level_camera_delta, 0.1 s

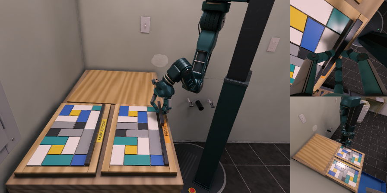R 112 492 749, 0 100 0, 100 0 3, 18, tips 0 -20 153, 14 8 151, -14 8 152. Base. Camera 565, 3 49 87, 100 -6 0

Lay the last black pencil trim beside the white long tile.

R500499500500500500485t500508497i499495499m502495498 B500500500
